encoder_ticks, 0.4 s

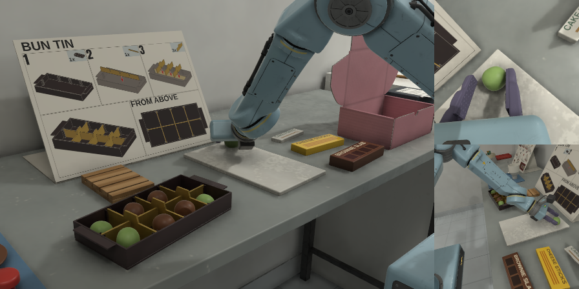R joints -55 49 -42 111 -91 24 -39, 625 113 33, 68 -49 -55, -58 -81 1, 47. Torso joints 465. Camera -94 827 369, 71 -63 -33, -66 -75 2
1423,2610,1572,3310,1017,2318,1603,47,465

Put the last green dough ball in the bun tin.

1427,2619,1573,3305,1012,2314,1614,47,465
